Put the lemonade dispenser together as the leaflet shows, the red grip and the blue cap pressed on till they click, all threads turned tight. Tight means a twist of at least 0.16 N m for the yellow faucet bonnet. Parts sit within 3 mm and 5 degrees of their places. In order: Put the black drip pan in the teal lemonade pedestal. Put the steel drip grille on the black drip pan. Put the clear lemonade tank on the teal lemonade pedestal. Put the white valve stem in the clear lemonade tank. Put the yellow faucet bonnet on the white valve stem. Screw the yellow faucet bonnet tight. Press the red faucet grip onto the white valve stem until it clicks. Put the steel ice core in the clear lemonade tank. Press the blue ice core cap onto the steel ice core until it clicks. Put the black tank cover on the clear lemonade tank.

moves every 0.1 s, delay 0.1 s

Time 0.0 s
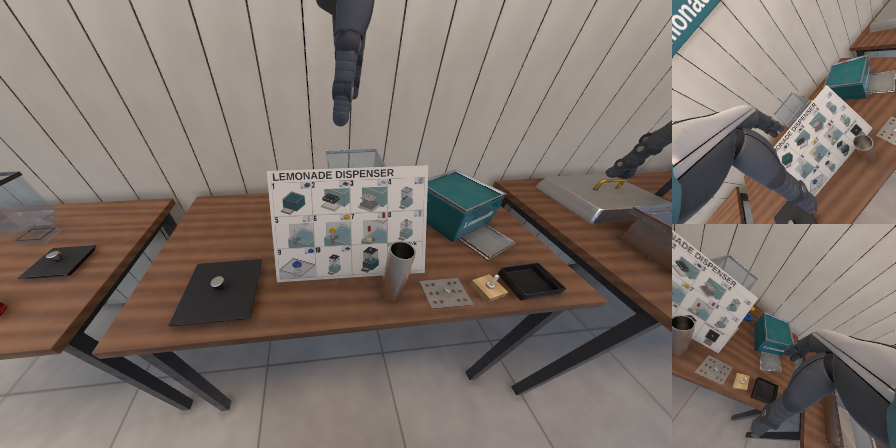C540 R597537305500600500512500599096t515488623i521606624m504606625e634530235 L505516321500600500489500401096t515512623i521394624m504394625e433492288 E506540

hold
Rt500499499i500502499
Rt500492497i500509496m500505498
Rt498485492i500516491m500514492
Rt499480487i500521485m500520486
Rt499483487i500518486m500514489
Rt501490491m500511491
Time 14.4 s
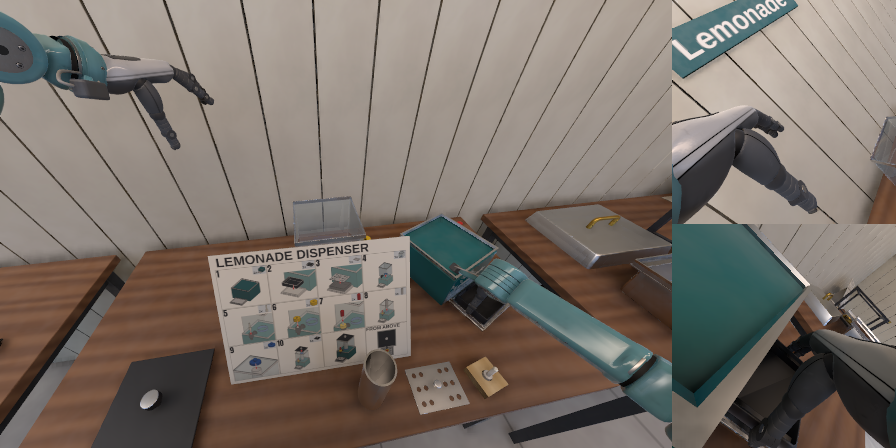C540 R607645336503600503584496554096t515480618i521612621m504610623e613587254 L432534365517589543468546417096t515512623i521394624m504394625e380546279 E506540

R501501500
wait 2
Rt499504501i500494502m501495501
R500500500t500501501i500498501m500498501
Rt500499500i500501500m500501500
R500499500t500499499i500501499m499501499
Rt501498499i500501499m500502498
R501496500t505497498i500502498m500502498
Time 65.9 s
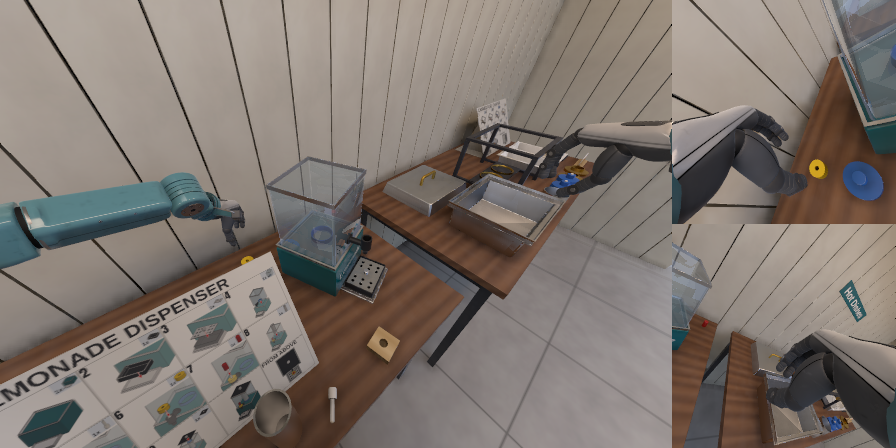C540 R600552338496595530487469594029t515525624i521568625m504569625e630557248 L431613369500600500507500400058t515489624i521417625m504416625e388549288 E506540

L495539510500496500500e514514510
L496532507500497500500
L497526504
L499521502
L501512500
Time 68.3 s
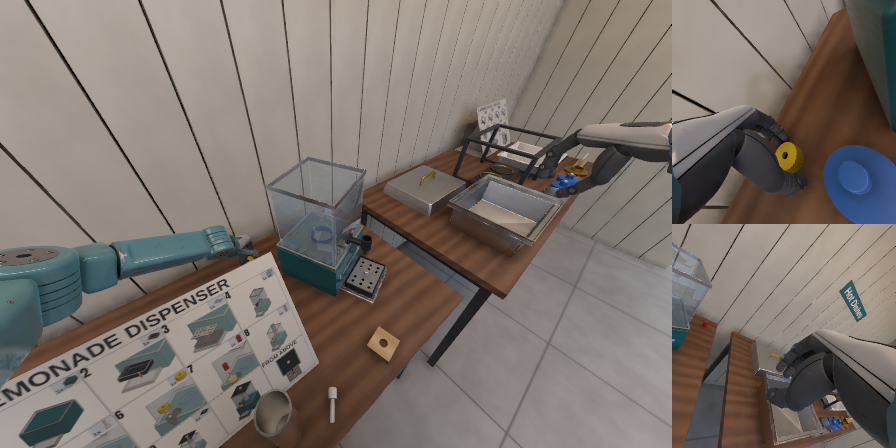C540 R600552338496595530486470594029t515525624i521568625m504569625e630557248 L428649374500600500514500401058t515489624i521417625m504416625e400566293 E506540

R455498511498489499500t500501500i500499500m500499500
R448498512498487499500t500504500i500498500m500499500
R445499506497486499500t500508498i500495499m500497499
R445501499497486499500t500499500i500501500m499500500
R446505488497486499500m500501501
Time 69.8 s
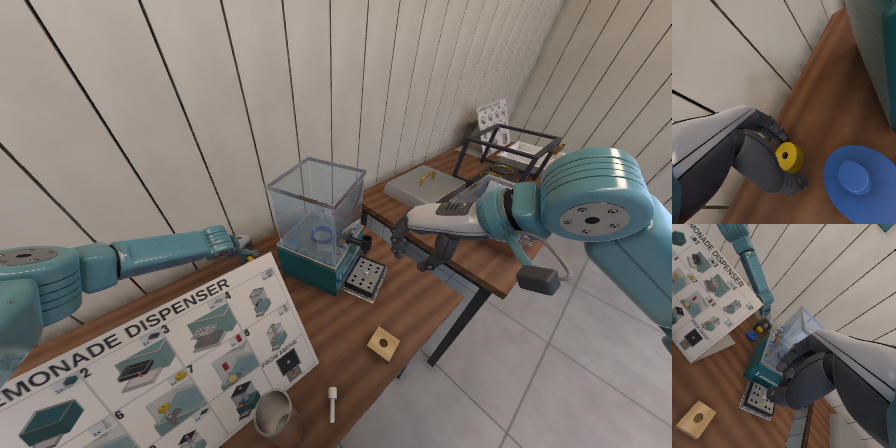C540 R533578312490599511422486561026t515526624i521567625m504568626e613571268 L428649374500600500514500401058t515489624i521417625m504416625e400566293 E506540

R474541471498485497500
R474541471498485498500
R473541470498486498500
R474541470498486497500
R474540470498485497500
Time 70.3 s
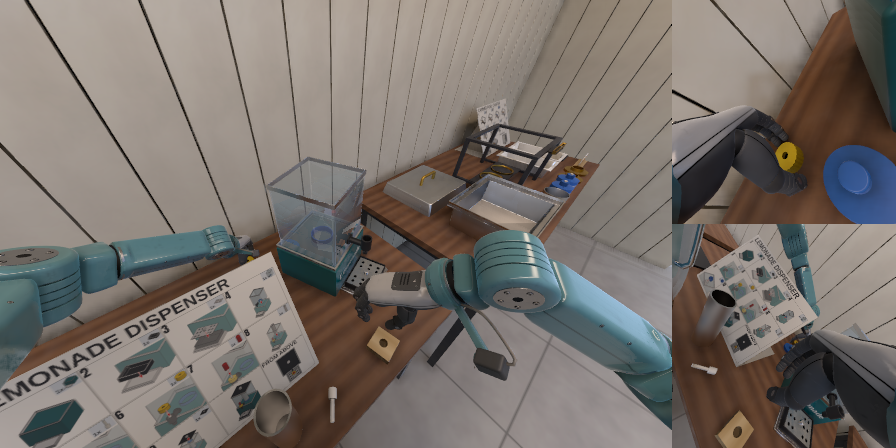C540 R519600296493600505408492538026t515526624i521567625m504568626e608583265 L428649374500600500514500401058t515489624i521417625m504416625e400566293 E506540

R474540470499485497500
R473541470499485497500
R473541470498485497500
R475540472498486497500
R480536476499489498500
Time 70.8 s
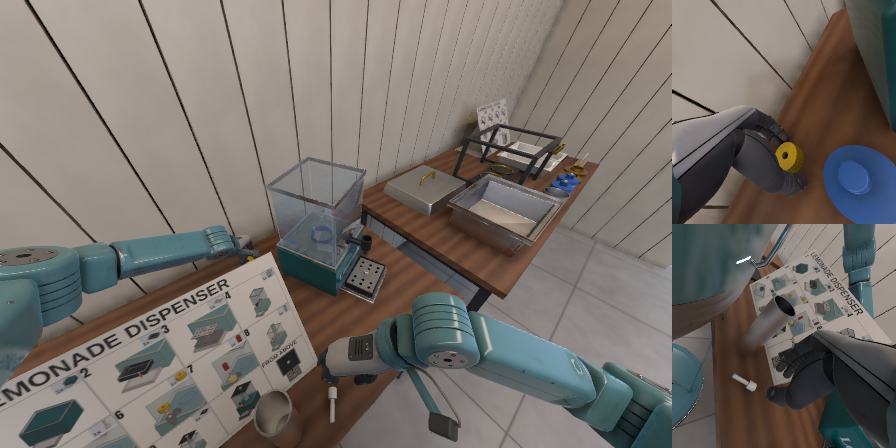C540 R505621280498600501401498512026t515526624i521568625m504568626e598594263 L428649374500600500514500401058t515489624i521417625m504416625e400566293 E506540

R485531482499492499500
R491527490499495500500
R496523496500497500500
R499514499
hold
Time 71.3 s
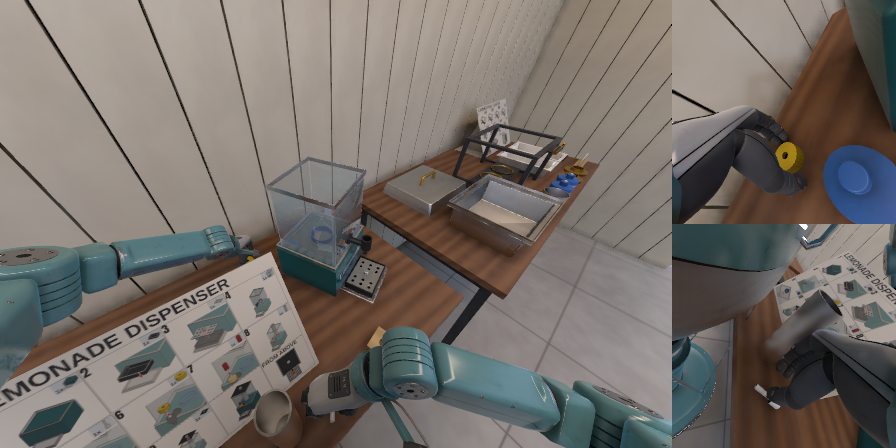C540 R500636273500600500400500500026t515526624i521568625m504568626e592600260 L428649374500600500514500401058t515489624i521417625m504416625e400566293 E506540

hold
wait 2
R500509500
R501519500499501499500
R501523500
R500521500
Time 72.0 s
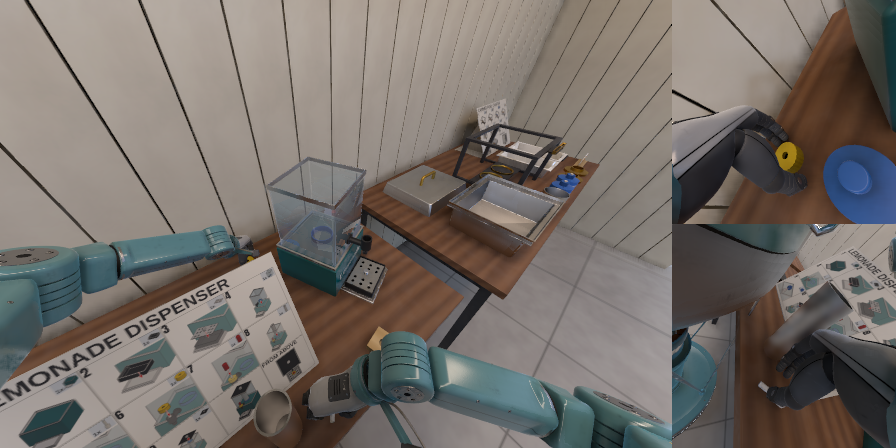C540 R500640273500600500400500501026t515526624i521568625m504568626e592601258 L428649374500600500514500401058t515489624i521417625m504416625e400566293 E506540

R500518500
R500515500
R500509500
hold
R500500500
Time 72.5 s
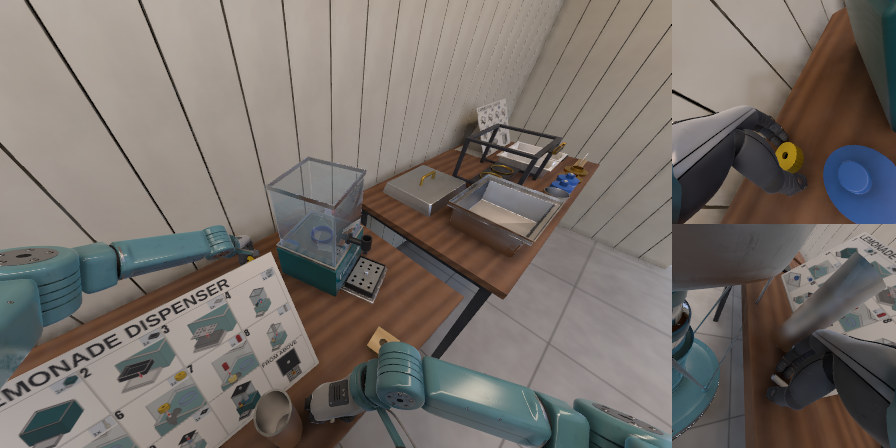C540 R500649273501600499400501501026t515526624i521568625m504568625e592603256 L428649374500600500514500401058t515489624i521417625m504416625e400566293 E506540

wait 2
Rt500505500i500496500m500495500
hold
Rt500505500i500496500m500494500
Rt500505500i500496500m500494500
Ri500496500m500494500
Rt500505500i500496500m500494500
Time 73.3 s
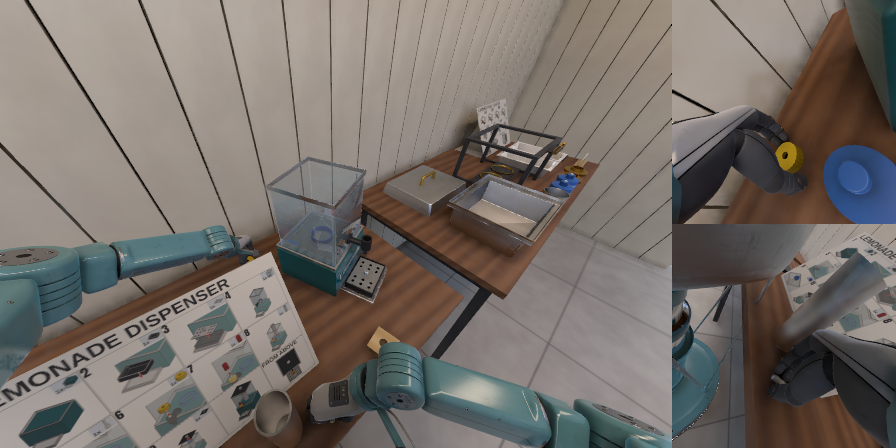C540 R500649273501600499400501501015t515532625i521563625m504561626e592603256 L428649374500600500514500401058t515489624i521417625m504416625e400566293 E506540

Rt500505500i500496500m500494500
Rt500505500i500496500m500494500
Rt500500499i500495500m500499499
Rt500505498i500498499m500498498
Rt500511496i500496498m500497498
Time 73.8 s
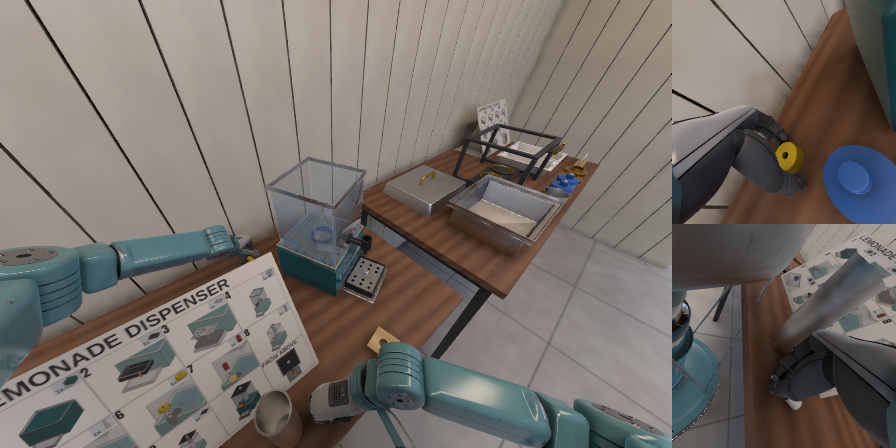C540 R500649273500600499400500501006t516535625i521558626m504554626e592603256 L428649374500600500514500401058t515489624i521417625m504416625e400566293 E506540

Rt501516495i500495497m500495498
Ri500493497
Rt501513496
hold
hold
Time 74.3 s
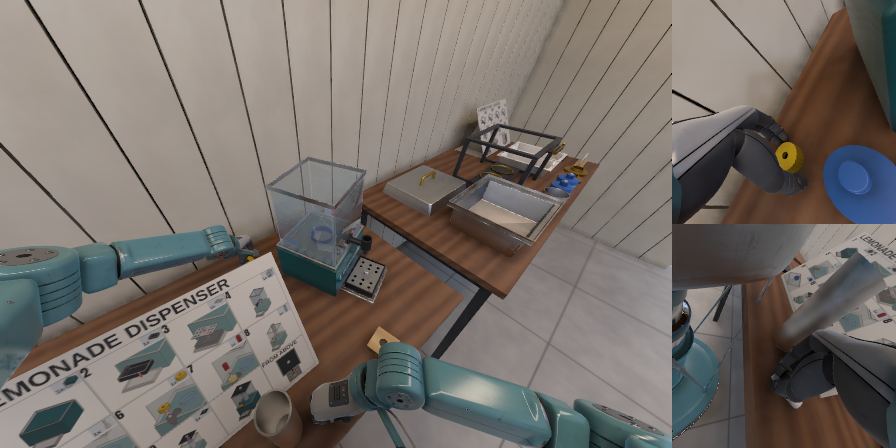C540 R500649273501600499400501501004t516537624i521557625m503555626e592603256 L428649374500600500514500401058t515489624i521417625m504416625e400566293 E506540

hold
R500498500
R500488501
R501476504498502501500
R504472512494505503500
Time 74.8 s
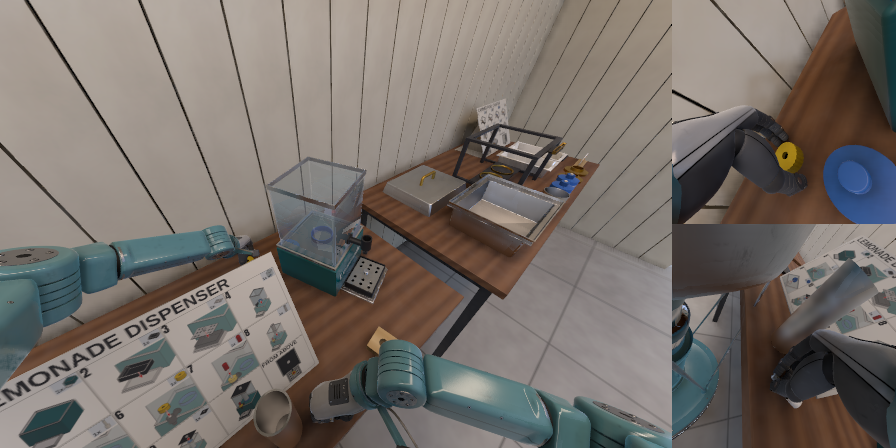C540 R500646274500600499400500501004t516537624i521557625m503555626e592603256 L428649374500600500514500401058t515489624i521417625m504416625e400566293 E506540

R506473520491508505500
R508477526488510506500
R508481529486511507500
R509484529486511507500m501494497
R509484529486511507500
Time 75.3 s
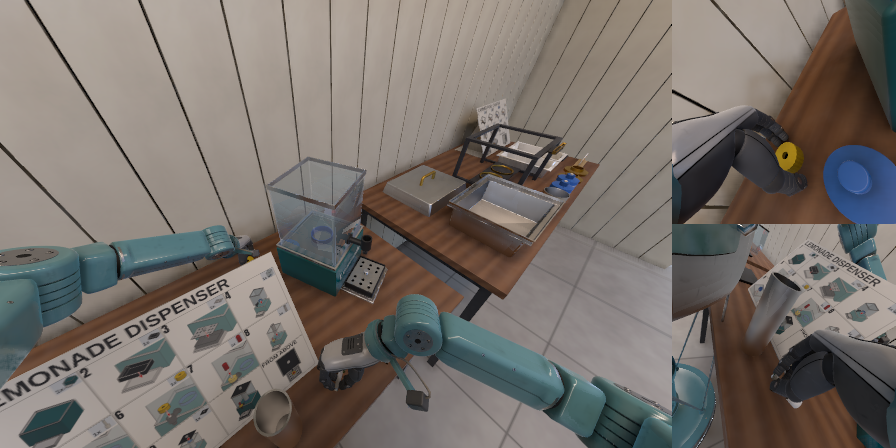C540 R503633285489597480402492518004t516537624i521557625m503555626e596598260 L428649374500600500514500401058t515489624i521417625m504416625e400566293 E506540

R509484529486512507500
R509485529487512507500
R509485529487512507500
R509484529487511508500
R510484528488511510500
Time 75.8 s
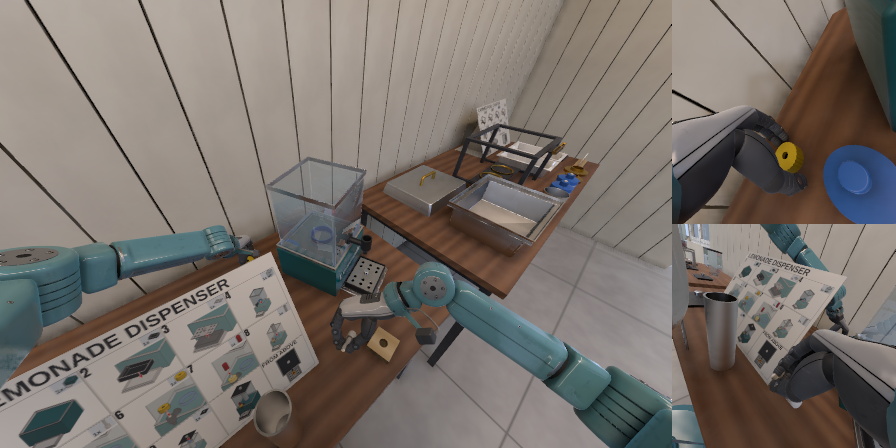C540 R507624299470587461410487541004t516537624i521557625m504555626e597595263 L428649374500600500514500401058t515489624i521417625m504416625e400566293 E506540

R510485528489512510500
R510486528489512510500
R509485527490511511500
R509485527490511512500
R510485527490512512500
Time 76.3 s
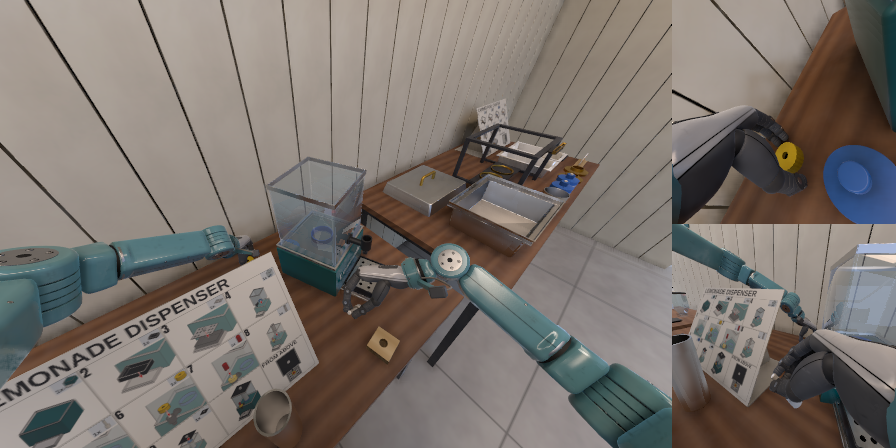C540 R511615314446570454424481562004t516537624i521557625m504555626e597595264 L428649374500600500514500401058t515489624i521417625m504416625e400566293 E506540

R510485527490512512500
R509486526491512512500
R509486526491511512500
R509486526492511513500e496501502
R509485527493512514500
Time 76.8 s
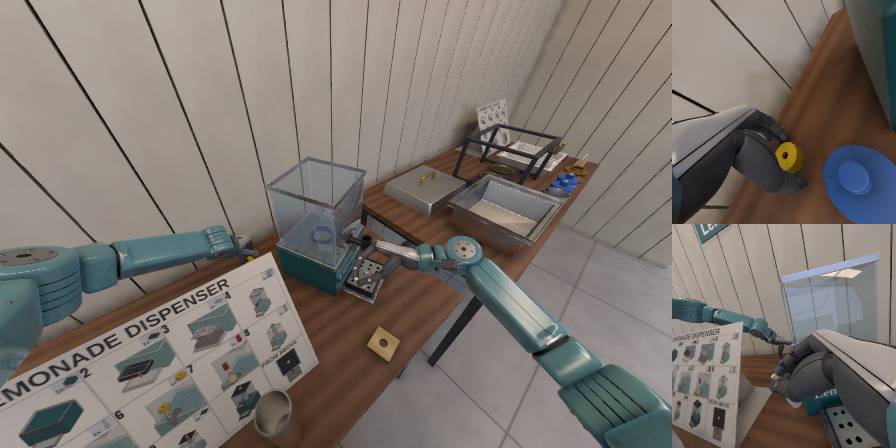C540 R516607328423547457443479579004t516537624i521557625m504555626e594596264 L428649374500600500514500401058t515489624i521417625m504416625e400566293 E506540

R509486526493512514500
R509486526494512514500
R509486525495512514500
R509485525496512515500
R508485525496511515500
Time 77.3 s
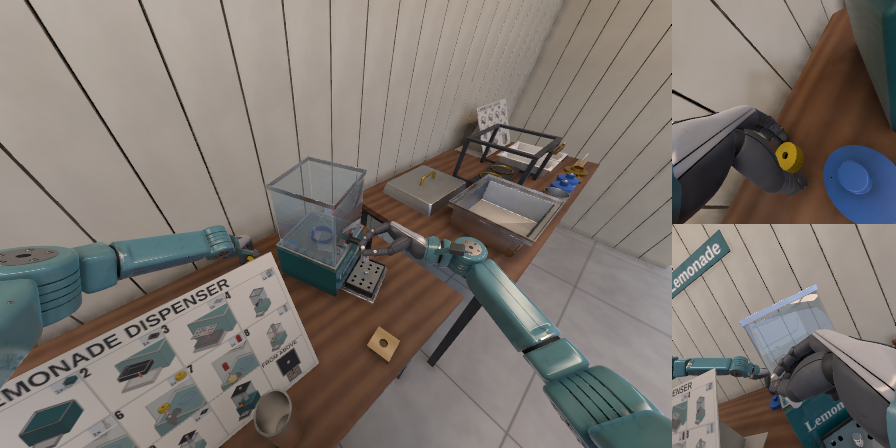C540 R520598342406521472468476592004t516537624i521557625m504555626e590598265 L428649374500600500514500401058t515489624i521417625m504416625e400566293 E506540

R507486525496511515500
R507487525495512514500
R507489522496511513500
R506492519497509511500
R503503513498506508500
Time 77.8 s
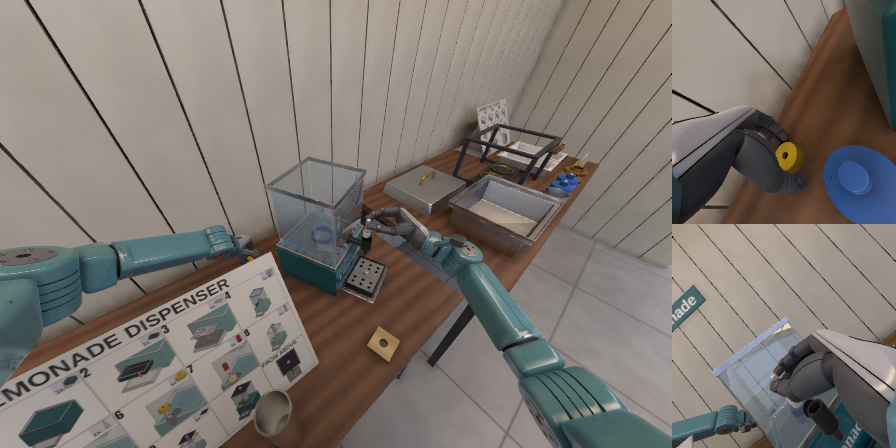C540 R524590356401494491492478597004t516537624i521557625m504555626e582600266 L428649374500600500514500401058t515489624i521417625m504416625e400566293 E506540

R501512507499503504500
R500510502499501502500
hold
R500501500
hold
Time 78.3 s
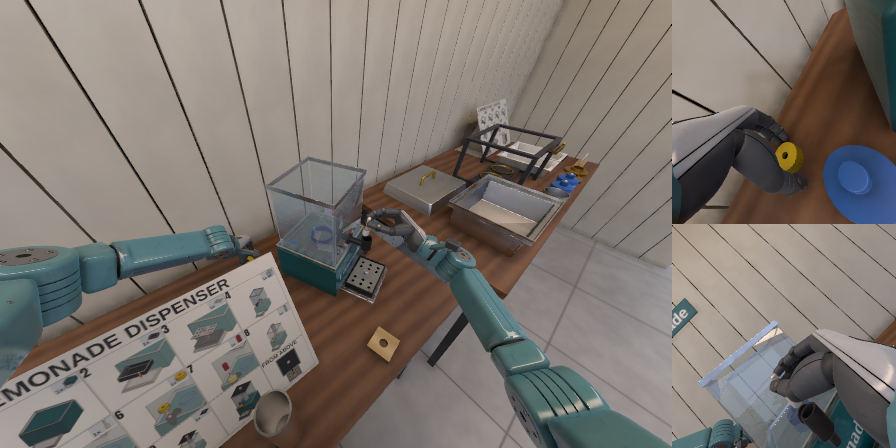C540 R524593359401488495498480598004t516537624i521557625m504555626e578601267 L428649374500600500514500401058t515489624i521417625m504416625e400566293 E506540

hold
hold
R500500500498500498500
R501502500496500496500
R501503500495500495500
R501504501495500495500
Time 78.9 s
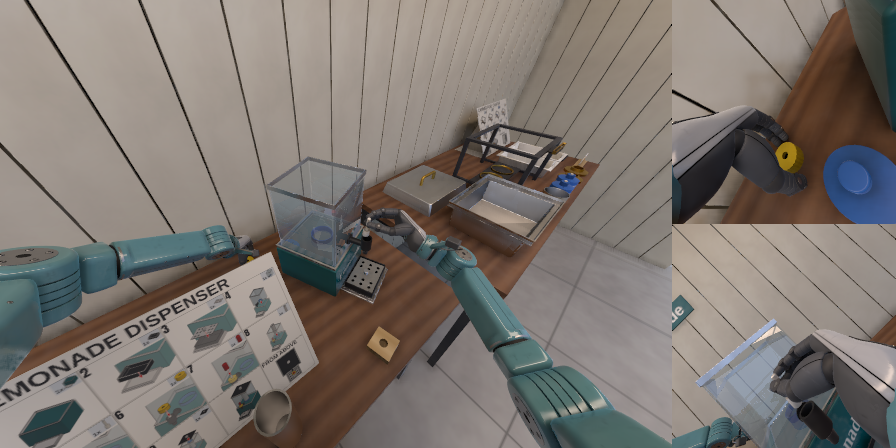C540 R525593359401491495497482598004t516537624i521557625m504555626e579601266 L428649374500600500514500401058t515489624i521417625m504416625e400566293 E506540

R500507500497500497500
R500511500
R500513500
R500513500
R500514500
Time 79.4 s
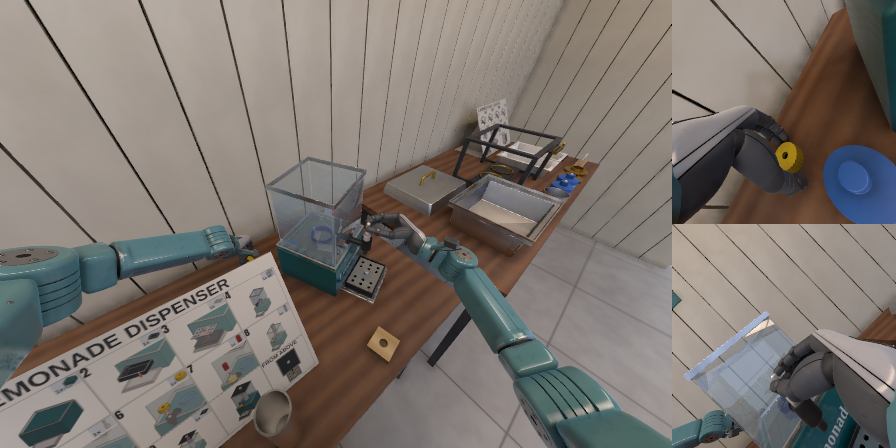C540 R525598359400495496497487599004t516537624i522557625m504555626e581601266 L428649374500600500514500401058t515489624i521417625m504416625e400566293 E506540

R500513500
R500508500
hold
R500500500499500499500
hold
